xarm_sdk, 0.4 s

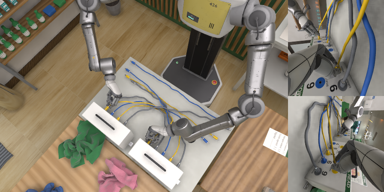R 698 -228 106, 82 -5 -57, 7 100 1, 0, tips 17 41 134, 17 60 136, 7 47 80, -11 43 71. L 743 73 45, 82 -7 -57, 8 100 0, 1, tips 17 -39 133, 17 -63 134, 7 -49 68, -11 -47 60. Base. Camera 852 227 1252, -25 -26 -93, -56 83 -8
right.set_servo_cartesian([697.9, -227.9, 106.3, 179.5, 55.0, 175.7])
right.set_gripper_position(0)
right.move_thumb(16.9, 40.8, 134.4)
right.move_index(17.3, 60.4, 135.8)
right.move_middle(6.5, 47.0, 80.0)
right.move_ring(-11.2, 43.3, 71.3)
left.set_servo_cartesian([743.3, 72.8, 44.6, -179.8, 55.0, 175.3])
left.set_gripper_position(8)
left.move_thumb(16.7, -38.6, 133.1)
left.move_index(17.4, -62.9, 134.0)
left.move_middle(7.2, -48.9, 67.5)
left.move_ring(-10.8, -46.5, 60.3)
base.move(0.0, 0.0, 0.0)

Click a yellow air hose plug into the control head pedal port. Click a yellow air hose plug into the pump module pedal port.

right.set_servo_cartesian([710.2, -231.7, 109.2, 179.5, 55.0, 175.7])
right.set_gripper_position(4)
right.move_thumb(19.0, 60.9, 126.5)
right.move_index(21.6, 37.1, 126.8)
right.move_middle(6.5, 47.0, 75.2)
right.move_ring(-11.2, 43.3, 65.8)
left.set_servo_cartesian([742.0, 73.4, 45.2, -179.7, 55.0, 175.4])
left.set_gripper_position(0)
left.move_thumb(19.7, -71.7, 117.1)
left.move_index(23.6, -31.8, 117.9)
left.move_middle(7.1, -48.9, 67.6)
left.move_ring(-10.8, -47.2, 59.5)
base.move(-0.2, 0.0, 0.0)
